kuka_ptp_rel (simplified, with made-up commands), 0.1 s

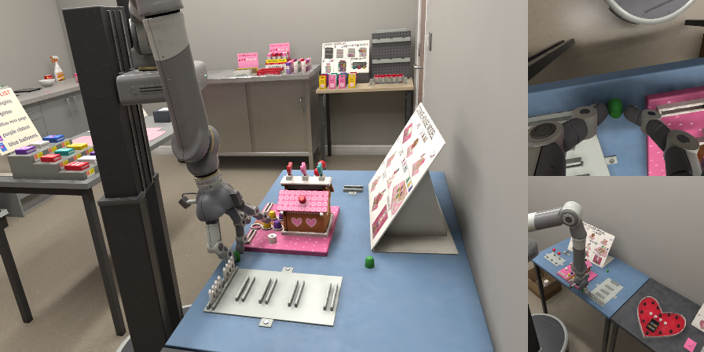R joints 75 60 7 122 -39 -8 -93, 261 -351 28, 20 1 -98, 42 91 9, 20, tips 0 -23 176, 30 124 157, 0 20 178, -30 125 157. Torso joints 988. Base. Camera 410 -1261 546, -6 94 -34, 100 4 -9

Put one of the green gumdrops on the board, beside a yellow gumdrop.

GRIP(0.9)
